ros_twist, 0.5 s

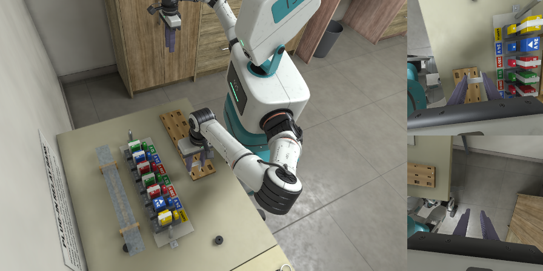R 334 -390 192, 0 0 -100, 25 -97 0, 31. L 321 193 98, 0 0 -100, 96 27 0, 43. Base. Camera 478 678 952, -20 -57 -80, -97 21 10

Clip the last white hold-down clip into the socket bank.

right_twist: {linear: {x: 0.000, y: 0.000, z: 0.000}, angular: {x: 0.00, y: 0.00, z: 0.00}}
right_gripper: {position: 0.031}
left_twist: {linear: {x: 0.191, y: 0.151, z: 0.105}, angular: {x: 0.00, y: 0.00, z: -0.02}}
left_gripper: {position: 0.034}
cmd_vel: {linear: {x: 0.000, y: 0.000}, angular: {z: 0.000}}
